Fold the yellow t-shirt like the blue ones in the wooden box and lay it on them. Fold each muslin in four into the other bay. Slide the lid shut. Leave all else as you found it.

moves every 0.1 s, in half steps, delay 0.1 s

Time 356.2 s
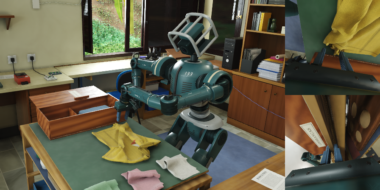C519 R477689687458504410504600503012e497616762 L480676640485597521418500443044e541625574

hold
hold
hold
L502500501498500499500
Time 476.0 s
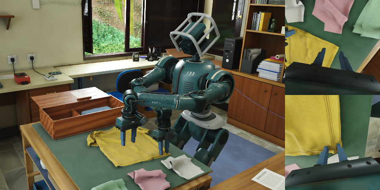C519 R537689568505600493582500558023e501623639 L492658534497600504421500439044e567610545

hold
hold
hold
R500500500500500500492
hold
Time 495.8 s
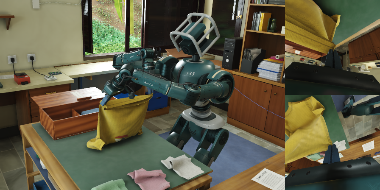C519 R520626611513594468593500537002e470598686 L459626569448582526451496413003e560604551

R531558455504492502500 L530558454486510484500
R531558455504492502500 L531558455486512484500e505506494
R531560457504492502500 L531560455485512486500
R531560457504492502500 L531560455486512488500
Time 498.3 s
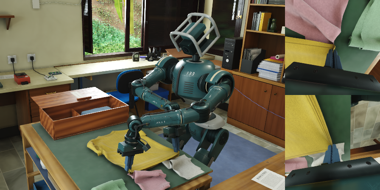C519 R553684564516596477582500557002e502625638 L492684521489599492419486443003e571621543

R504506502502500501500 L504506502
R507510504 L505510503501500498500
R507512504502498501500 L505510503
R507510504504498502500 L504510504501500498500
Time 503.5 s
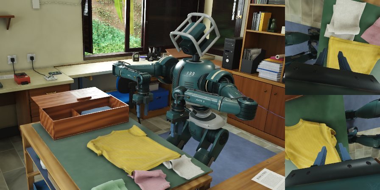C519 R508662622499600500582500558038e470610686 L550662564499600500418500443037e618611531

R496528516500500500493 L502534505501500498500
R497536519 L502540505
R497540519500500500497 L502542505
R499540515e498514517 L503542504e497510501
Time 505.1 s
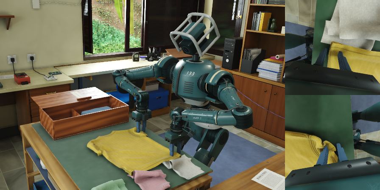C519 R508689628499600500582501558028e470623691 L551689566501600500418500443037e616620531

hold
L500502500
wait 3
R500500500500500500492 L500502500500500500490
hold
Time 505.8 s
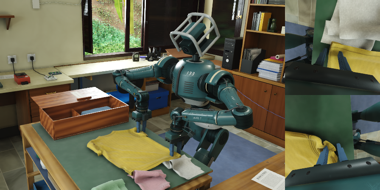C519 R508689628499600500582501558028e470624692 L551689566500600500418500442037e616620531

hold
hold
hold
hold
R500500500500500500492 L502500501500500500490
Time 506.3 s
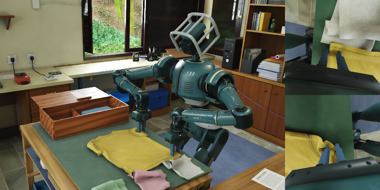C519 R508689628499600500582501558020e470624692 L550689566500600500418500442027e616620531

hold
L500500500
hold
hold
hold
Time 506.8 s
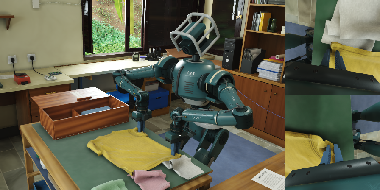C519 R508689628499600500582501558012e470623692 L551689566500600500418500442017e616620531

R500500500500500500496 L500500500500500500492
hold
hold
R500502500
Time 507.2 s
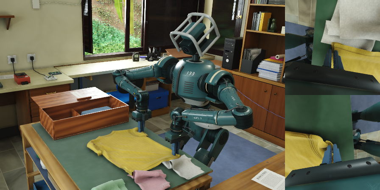C519 R508689628499600500582501558006e470623692 L551689566500600500418500442008e616620531

R500502500500500500495 L500502500500500500495
hold
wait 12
R502500501 L499500497
R504494502 L499498497
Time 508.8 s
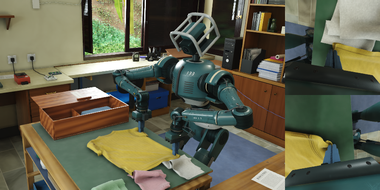C519 R508689628499600500582501558002e470623692 L551689566500600500418500442002e616620531

R504492502 L500496500
R503490504 L500494500
R504490504 L500494500
R505490503 L500494500
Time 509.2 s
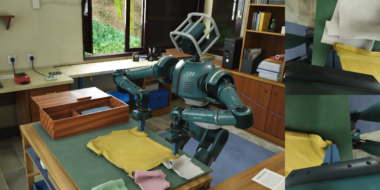C519 R508687628499600500582501558002e469623692 L551688566500600500418500442002e616620531

R504490502 L500494500
hold
R502498501
hold
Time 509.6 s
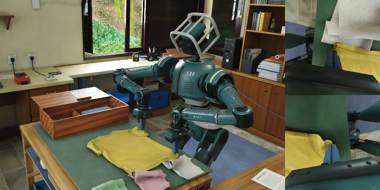C519 R509685629499600500582501558002e469622692 L551687566500600500418500442002e616620531

R500500500
R500500500
R504500504
R509498509
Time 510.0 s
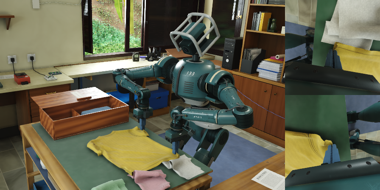C519 R509685629499600500582501558002e469622692 L551687566500600500418500442002e616620531

R515498514499500502500
R521498520498500504500
R526498524498500504500
R527498527496500503500e500496504
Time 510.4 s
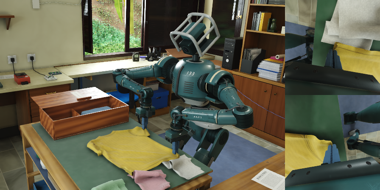C519 R514685633497600498582503558002e469622693 L551687566500600500418500442002e616620531

R529498528496500503500
R527498527498500504500
R526498524499500502500
R523498521499500502500
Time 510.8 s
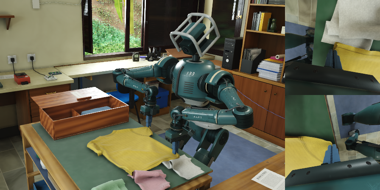C519 R519684638495600496582506557002e469622693 L551687566500600500418500442002e616620531

R518498518499500502500
R513500513499500502500
hold
hold
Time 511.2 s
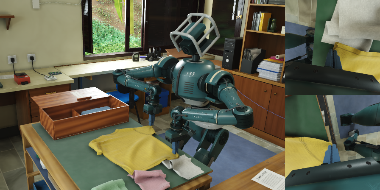C519 R522684642494600495582508557002e469623693 L551687566500600500418500442002e616620531

hold
hold
R507498508498500504500
R512494513497500505500 L500498500
R505484507 L498494499
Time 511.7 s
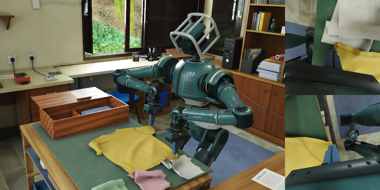C519 R523684642493600495582509557002e469623693 L551687566500600500418500442002e616620531

R493468496 L496488498
R482450487502500496500 L494482495
R476438481503500495500 L490476493
R471442478504500496500 L488478492
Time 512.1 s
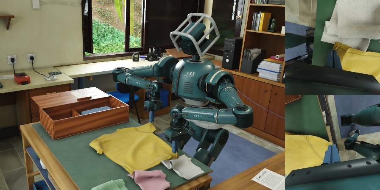C519 R522677642492600495581510557002e469619693 L550685566500600500418500443002e616619531

R465452476504500497500 L487482491503500499500
R461462471503500495500 L484484487504500497500
R455466469503500495500 L482486487503500495500
R450472466504500496500 L481490488504500493500
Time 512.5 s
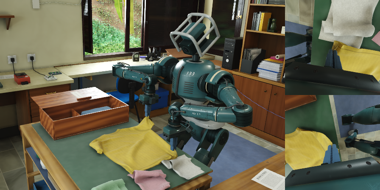C519 R514666636497600498582504558002e468612696 L546680563502600502418502443002e613617531

R448480465504500496500 L482492487505500494500
R451490464503500495500e499492493 L480494486505500494500
R451496464502500496500e500494491 L480496486505500494500
R449498463504500497500e500498487 L481498488504500493500
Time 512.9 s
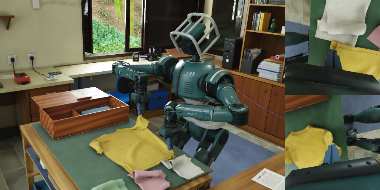C519 R504662629501600501582499558002e468610695 L543679561506600505418508443002e610617531

R449500463504500496500e500502482 L482500487504500493500
R449500463503500495500e501502480 L480498486505500494500
R448500465503500495500e502502479 L480498486505498494500
R450500466504500496500e503502472 L479500487505500494500
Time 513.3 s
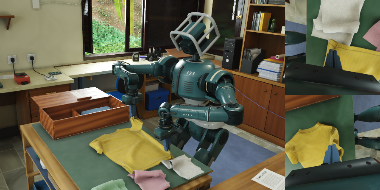C519 R492662620505600504581494558002e469611690 L538678557512599509419515443002e603617531

R450504466504500496500e504500470 L482502487504500493500
R451512464504500496500 L482504487505500491500
R450518466504500496500 L482506487506500492500
R452526467503500495500 L482508487506500492500
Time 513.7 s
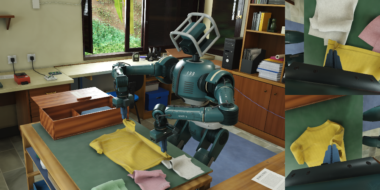C519 R481664613510599507581488557002e470612682 L534679555518598513420522444002e597618532

R454530468503500495500 L482510487506500492500
R459534470504500496500 L484512487507500490500e467500508
R463536472504500496500 L485512490508500488500
R463542475505500494500 L487514491506500488500
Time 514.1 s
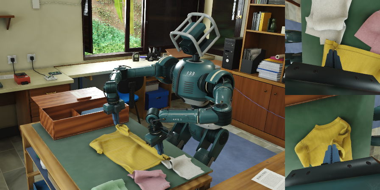C519 R473669607514598510580483557002e472614676 L531681552523596517422529445002e592619533

R466550478506500492500 L488518492508500488500
R477550484505500494500 L492518494508500488500
R485546490 L495516497506500492500
R491536495501500498500 L498514499503500495500
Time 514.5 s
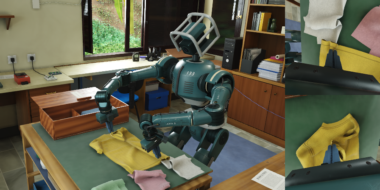C519 R466680601520597515579475556002e478620664 L528685550533592524425540447002e584621536

R495528497 L499510497502500496500
R498514499
R500506500 L500502500
hold
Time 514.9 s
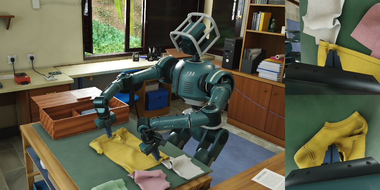C519 R465685601521597515579475556002e479622663 L528686550535591525426542448002e583622537

hold
hold
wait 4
R501492503
R502486505499500502500
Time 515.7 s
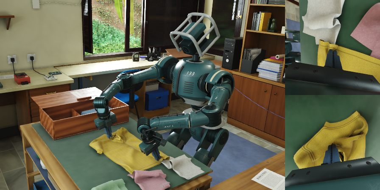C519 R465685601521597515579475556002e479622663 L528686550534591525426542448002e583622537

R501480512498500504500
R501478516497502505500e481482533
R499480520e483482534
R495486522497500501500
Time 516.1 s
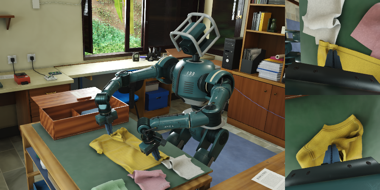C519 R465681604517598513580478556002e476620668 L528686550534591525426542448002e583622537

R490496529
R485502530500500500500
R486506529
R487508521
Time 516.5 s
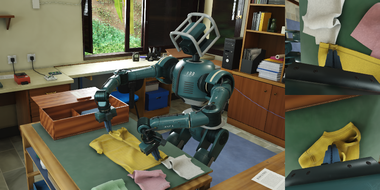C519 R463680610517598512580479556002e473619676 L528686550534591525426542448002e583622537

R491514509503500499500
R494520499504500497500
R496522494504500497500
R498518495504500497500
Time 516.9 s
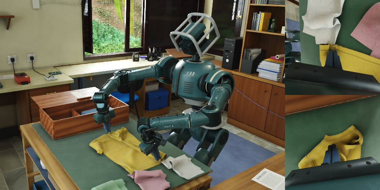C519 R462684610519597513579476556002e474621674 L528686550534591525426542448002e583622537

hold
hold
hold
R498500499
hold
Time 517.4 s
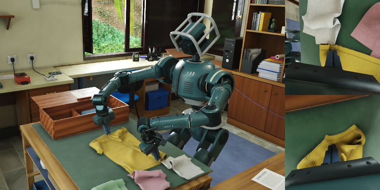C519 R462685610520597514579475556002e474622673 L528686550534591525426542448002e583622537

R501500498
R505502498
R512502495 L504500502
R515502492
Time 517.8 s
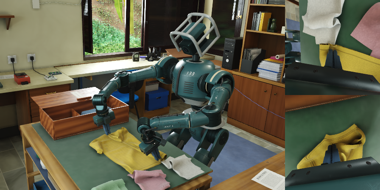C519 R462685610520597514579476556002e474622672 L528686550534591525426542448002e583622537

R518500491 L503500504
R519500489 L504500504
R516500490
R513502493 L501500503
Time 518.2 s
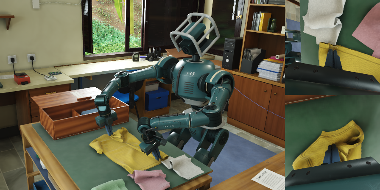C519 R466685608520597514579476556002e475622672 L529686551534591525426542448002e584622537

R509502496 L501502503
hold
hold
hold
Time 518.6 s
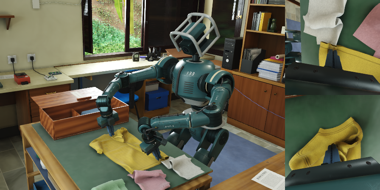C519 R467686607520597514579476556002e475623671 L529687551534591525426542448002e584622537

hold
hold
R500500500499500502518 L500500500500500500518
hold
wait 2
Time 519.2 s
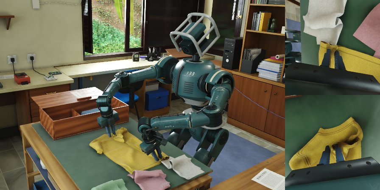C519 R467686607519597514580476556020e475623671 L529687551534591525426542448020e584622537

hold
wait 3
R496484496 L495486497499500502500
R493466492 L488472492496500504500
R492450489496500503500e496468494 L482458487493500510500
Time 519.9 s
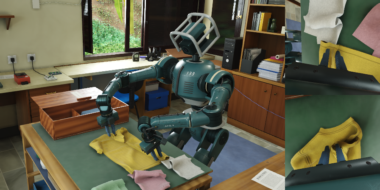C519 R467682606519597514580476556020e475621670 L528684551533591523425540447020e584621536

R495440488496500504506 L476448481491500513506
R506432492494500508500 L463434475487500518500
R523432494493500510515 L455426469485500521514e496458498
R534436499492500512500 L449426463484500523500e491456500
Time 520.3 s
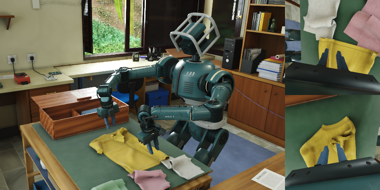C519 R467670604514598510580482557030e474615671 L521672546523596516422528445031e584616536

R539446502492500512500 L444436460484500523500
R541466512490500511500 L438460458485500521500
R540484518491500509500 L435480456487500518500
R538496526495500506500 L434494458487500516500
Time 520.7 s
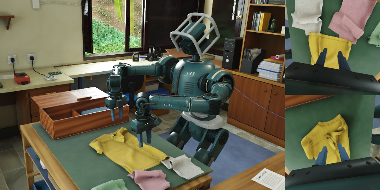C519 R477660606505600503582495558035e471609680 L507661536506600504419507442035e579609538

R538500526496500507500 L435498460491502513500
R533500523497500505500 L446502469493502510500
R525500517e496496516 L460502477495500506500
R513500509500500500500e498496508 L479502487
